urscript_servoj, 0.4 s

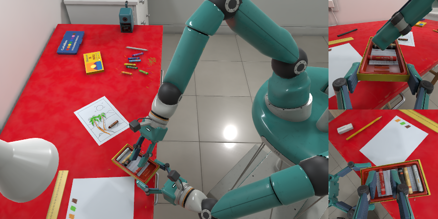R joints 22 33 109 134 8 16, 603 -345 108, 68 9 -73, 6 -100 -7, 25. L joints -22 95 46 94 47 43, 597 -309 58, 16 -97 -18, -99 -16 0, 78. Torso joints 510. Camera 830 12 843, -44 -47 -76, -73 69 0
servoj([0.3908, 0.5777, 1.9015, 2.3384, 0.1463, 0.2789]) # right
rq_move(188) # right
servoj([-0.3845, 1.6614, 0.7955, 1.6377, 0.8186, 0.7489]) # left
rq_move(48) # left
set_torso([0.510])

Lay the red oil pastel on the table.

servoj([0.4074, 0.5778, 1.9509, 2.4200, 0.2547, 0.0682]) # right
rq_move(199) # right
servoj([-0.3843, 1.6615, 0.7958, 1.6390, 0.8196, 0.7476]) # left
rq_move(64) # left
